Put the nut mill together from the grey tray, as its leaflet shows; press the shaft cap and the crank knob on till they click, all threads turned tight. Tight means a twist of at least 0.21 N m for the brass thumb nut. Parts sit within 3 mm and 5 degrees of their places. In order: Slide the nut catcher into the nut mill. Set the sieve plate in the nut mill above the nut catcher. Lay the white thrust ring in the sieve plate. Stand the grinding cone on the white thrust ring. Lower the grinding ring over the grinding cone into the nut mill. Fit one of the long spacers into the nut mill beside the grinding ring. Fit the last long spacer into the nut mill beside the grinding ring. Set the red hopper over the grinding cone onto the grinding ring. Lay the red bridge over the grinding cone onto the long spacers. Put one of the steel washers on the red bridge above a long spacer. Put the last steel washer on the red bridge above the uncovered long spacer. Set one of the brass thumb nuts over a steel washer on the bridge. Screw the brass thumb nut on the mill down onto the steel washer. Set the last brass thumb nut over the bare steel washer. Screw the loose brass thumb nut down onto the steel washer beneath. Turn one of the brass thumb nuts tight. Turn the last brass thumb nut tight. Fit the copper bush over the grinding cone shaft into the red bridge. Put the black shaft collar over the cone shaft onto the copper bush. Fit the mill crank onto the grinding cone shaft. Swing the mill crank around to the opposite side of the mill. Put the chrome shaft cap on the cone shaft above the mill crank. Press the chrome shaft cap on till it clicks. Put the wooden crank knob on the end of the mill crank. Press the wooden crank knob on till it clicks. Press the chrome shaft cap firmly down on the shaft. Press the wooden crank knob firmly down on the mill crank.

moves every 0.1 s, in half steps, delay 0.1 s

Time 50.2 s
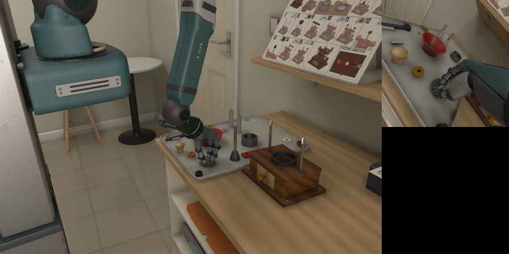C524 R507627467504600504575494566008t515536625i524559625m506558626e504491460

Rt500505500i500496500m500494500
Rt500501499i500499500m500498499
Rt500505498i499499499m500497498
Rt500509497i499497499m499496497
Rt501512496i499496498m499495497
hold
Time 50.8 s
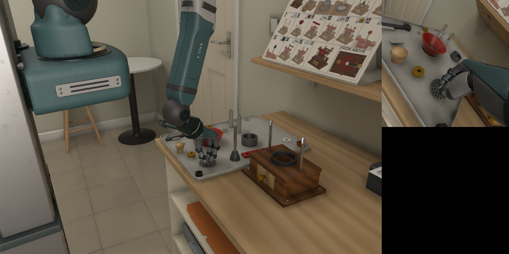C524 R507627467504600504575494566003t516538624i524558625m506555625e504491460

Ri499495498
Rt500507497m500497499
Rt500505499i499495499m500498500
hold
R502494499t500506498
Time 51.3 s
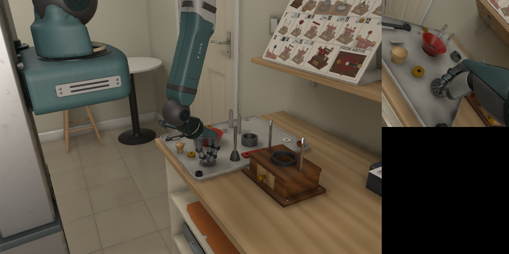C524 R507627467504600504575494566002t516538624i524558625m506554625e504491460

R503470497
R510446492500504500500
R533438474500514500500
R557442452500522500500
R572448441500526500500t500508498i499495498
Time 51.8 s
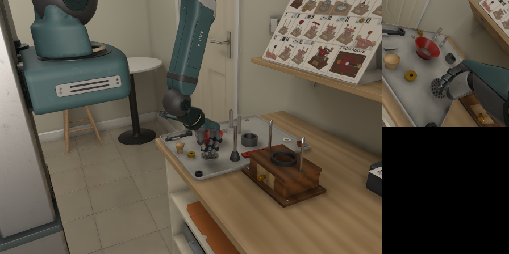C524 R511617464505600504579494561002t516538624i524558625m506554625e507479453

R575454437500528500500t500509497i499494498m500497498
R577458437500528500500
R579458436500526500500t500510497
R581458435500524500500
R582462437500524500500i498494498
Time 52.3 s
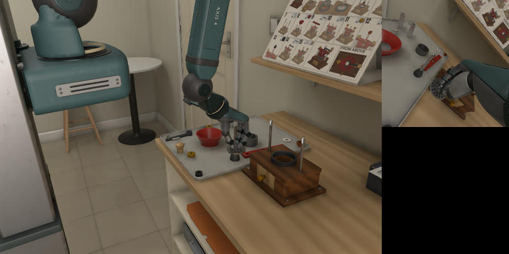C524 R533604447505600502592494538002t515539624i524558625m506554625e511465434

R587474446500520500500
R592490459500516500500
R586510478499510498500
R570524494
R550526504
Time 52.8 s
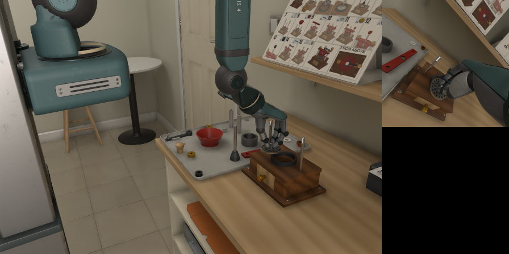C524 R553603439506600502596494526002t515539624i524558625m506554625e514465424

R532520506500500500500
R514510504
hold
hold
hold
hold
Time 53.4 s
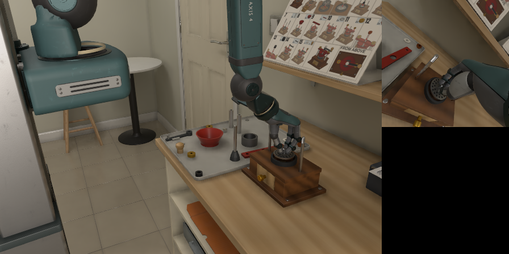C524 R559606440506600501596494526002t515539624i524558625m506554625e516468424

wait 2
R500504500
R502510499t501509497i499493497m500497499
R502512499
R500510500
R500506500
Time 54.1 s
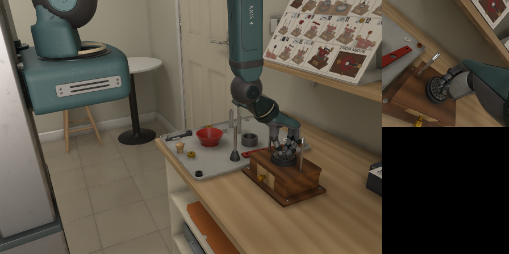C524 R559609440506600501596494526002t515539624i524557625m506554625e517470425

hold
hold
hold
R500504500
R500508500
R497510499
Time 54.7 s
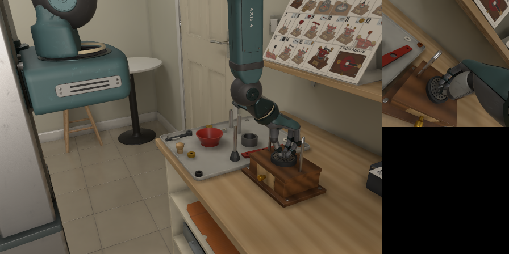C524 R559610440506600501596494526002t515539624i524557625m506554625e517471425

R497508499
hold
hold
R500500500
hold
Rt501507498i498495499m500498500
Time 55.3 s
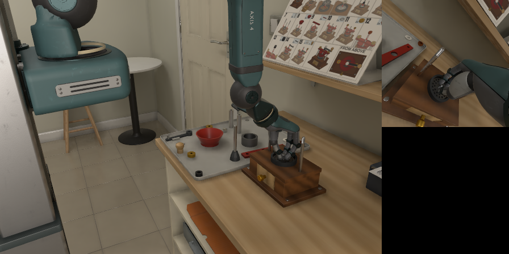C524 R559611440506600501596494526002t515539624i524557625m506554625e517473425

Rt500502500i499498500m500499500
Rt500499500i500501500m500501500
Rt500497500i501503500m500503500
Rt500495500i500505500m500506500
Rt500496500m500505500
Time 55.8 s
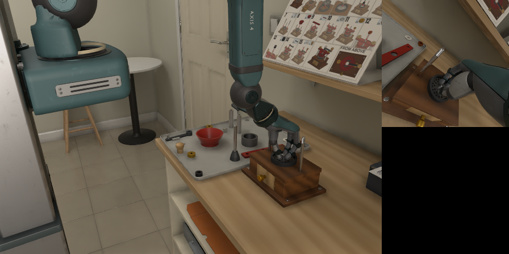C524 R559611440506600501596494526007t515536624i524561625m506557625e517472425

Ri500501500
Rt500497500i500498500
hold
hold
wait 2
R500480500t500499500
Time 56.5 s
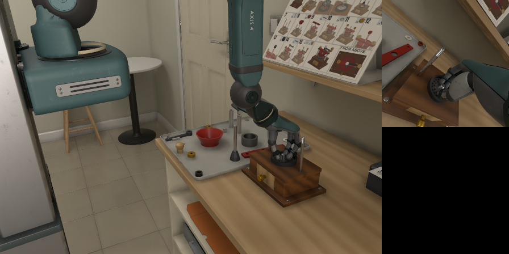C524 R559611440506600501596494526012t515533624i524561626m506560625e517472425

R500460500
R500450500m500502500
R500452500i500501500
R500464500
R500476500
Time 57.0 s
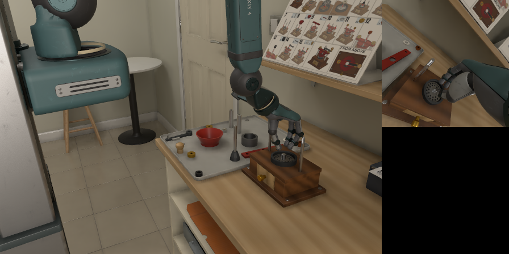C524 R559601440506600501596494526014t515532624i524561625m506561625e513463424

R502488499m501500500
hold
hold
R500500500
Ri500501500
Rt515505500i501513502m500506502
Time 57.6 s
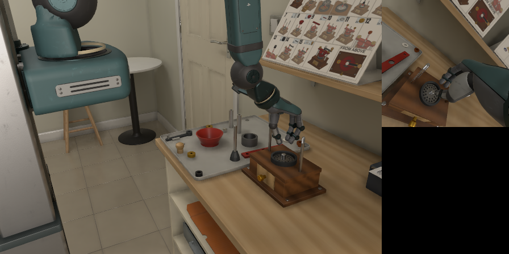C524 R559598440506600501596494526014t515532624i524562626m507562625e512461424

Rt538521492i503542498m500528506
Rt548539477i503560487m500559499
Rt536552462i501563472m498571485
Rt505554456i499539477m497558475
Rm498532479
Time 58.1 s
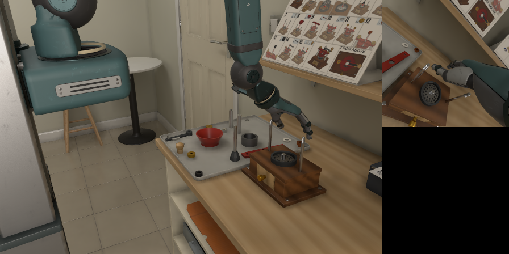C524 R559598440506600501596494526032t566593583i526637603m505642613e512461424

Rt491517486i500507494m499512490
Rt495503499i501499501m500498502
Rt496493510i502491508m500450520
Rt489485516i502479516m500403499
Rt480480516i502475517m501404457
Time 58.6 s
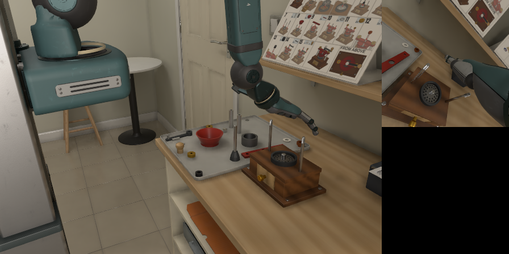C524 R559598440506600501596494526003t554595585i528630609m504596626e512461424

Rt479484510m502443442
Rt485491503i500489506
Rt494496500i500495502
Rt498497501m500500493
R503500503t500498500m500501495
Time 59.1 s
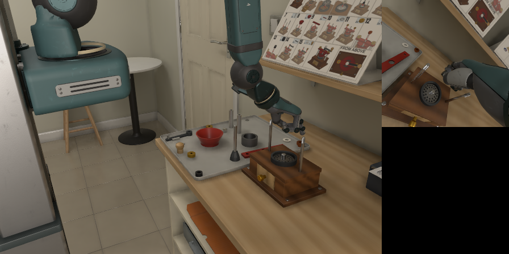C524 R559598440506600501596494526000t533579594i529610621m506540566e512461424

R525502517500498500500
R546506535500496500500
R553514560501490497500
R546522581502486495500
R529530594502484493500
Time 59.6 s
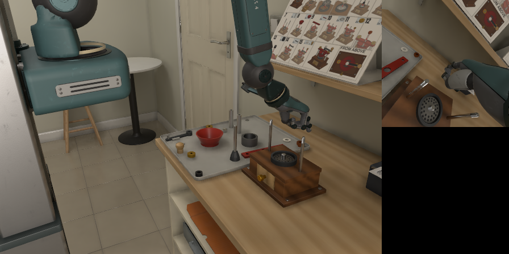C524 R570602454507600502594492533000t533578594i529610621m506540564e514467429

R516534598504482492500
R505536600504482492500
R502538601504482492500
R500542597504484492500
R500550589504486492500
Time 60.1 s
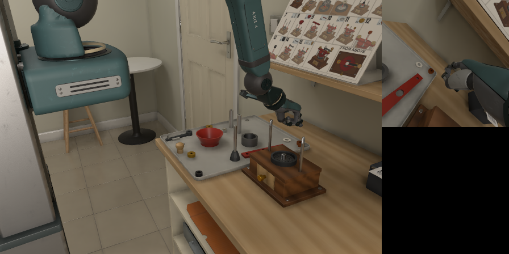C524 R572611476512599506588486546000t533578594i529610621m506540564e514481442

R500556572504488494500
R499558551503492497500
R499548528
R498534511
R499516503501500497500
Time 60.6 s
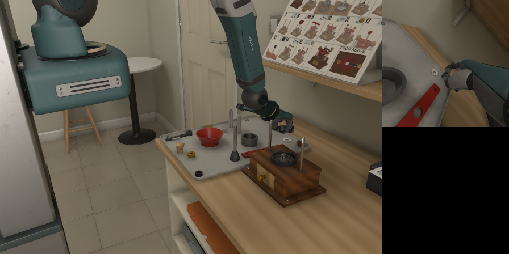C524 R572624488514599509584483551000t533578594i529610621m506540564e513495448

R498506501
hold
R500500500500500500500
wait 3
R491510512500498500500
R486522522500496500500
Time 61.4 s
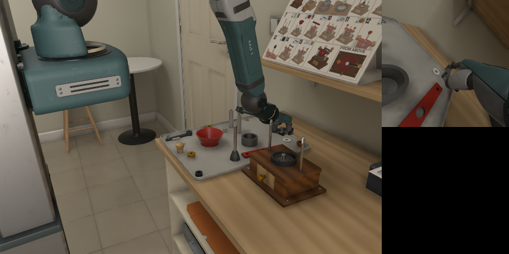C524 R571625489515598509584482551000t533578594i529610621m506540564e513497449

R488530519500496500500
R494530508
R499524503
R500516500
R500508500
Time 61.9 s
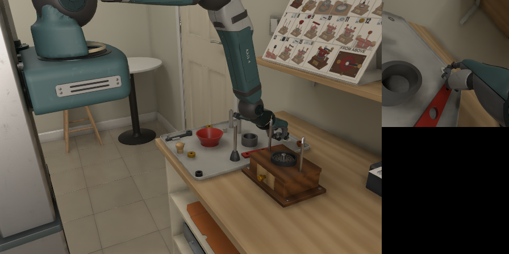C524 R570631492515598509583483553000t533578594i529610621m506540564e512503450

hold
hold
R488500496
R476500493500498500500
R472500493
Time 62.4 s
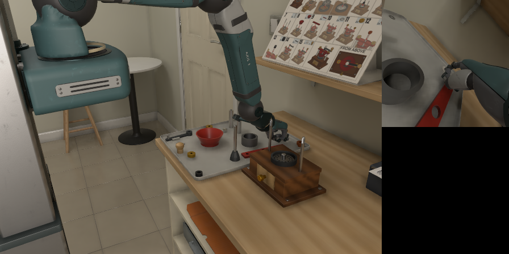C524 R568632491515598510583482553000t533578594i529610621m506540564e512503451

R476500492
R485500495
hold
hold
hold
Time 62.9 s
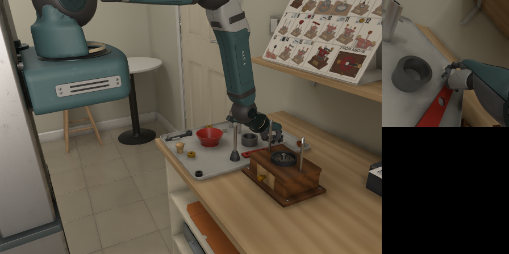C524 R564632490515598510583482554000t533578594i529610621m506540564e512502451

hold
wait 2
R500474500
R500450500
R500438500
R500444500
